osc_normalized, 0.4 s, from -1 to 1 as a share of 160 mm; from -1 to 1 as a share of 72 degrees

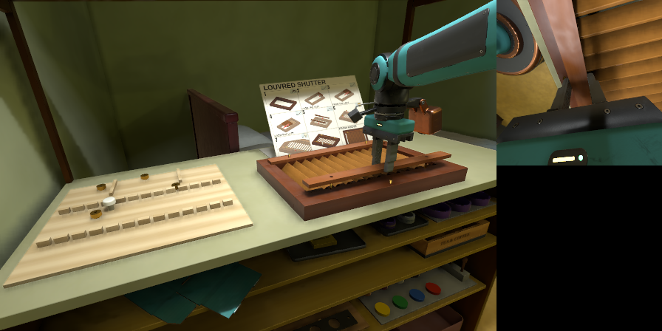R 566 -33 79, 0 0 -100, 96 26 0, 31. Base. Camera -43 322 346, 93 -2 -37, -4 -100 -7

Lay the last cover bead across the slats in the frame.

[-0.001, -0.002, -0.053, 0.002, -0.005, 0.000, 1.00, 0.000, 0.000, 0.000]
